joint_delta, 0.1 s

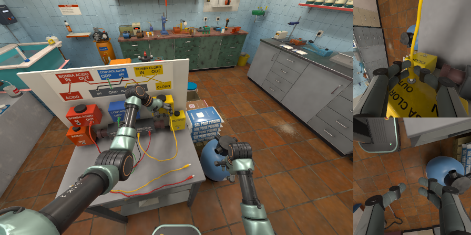R joints -3 3 113 0 -110 -1, 392 -268 70, 0 -7 -100, 100 3 0, 25, tips 0 -22 146, 12 21 146, -12 20 146. L joints 44 -5 65 33 -92 -69, 672 49 237, 20 -61 -76, -12 76 -64, 5, tips 0 11 143, 12 -10 146, -12 -12 146. Torso joints 859. Base. Head 0 46. Camera 134 -1 762, 70 0 -72, 0 -100 0

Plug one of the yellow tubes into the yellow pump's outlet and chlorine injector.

R502499498499500499499t500500500i500500500m500500500 L510504484502508496495t500471481i500525487m500525486 B500500500
